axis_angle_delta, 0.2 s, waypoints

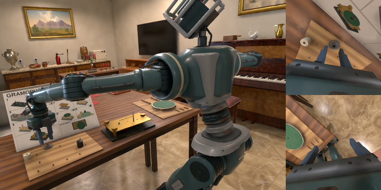R 267 -371 975, 0 0 -100, -58 -82 0, 101. L 468 598 855, 0 1 -100, 35 -94 -1, 37. Base. Camera -441 705 1272, 76 -59 -28, -63 -78 -6

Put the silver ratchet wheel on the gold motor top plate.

right position: 0.0 0.0 0.0
left position: 0.0 -0.1 -0.4
base: 0.0 0.0 0.0
